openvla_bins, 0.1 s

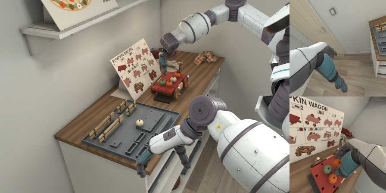R 121 -162 1600, 6 85 52, -4 -52 85, 32, tips 21 31 153, 34 82 155, 9 83 154. L 64 225 819, 5 84 54, 100 -8 4, 119, tips 21 14 152, 30 -130 154, 6 -130 154. Base. Camera 897, -6 -85 -53

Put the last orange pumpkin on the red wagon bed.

132 129 138 129 129 128 36 128 128 128 128 128 128 128 128 128 128 128 128 128 128 128 255 128 128 128 128 128 128 128 128 128 128 128 128
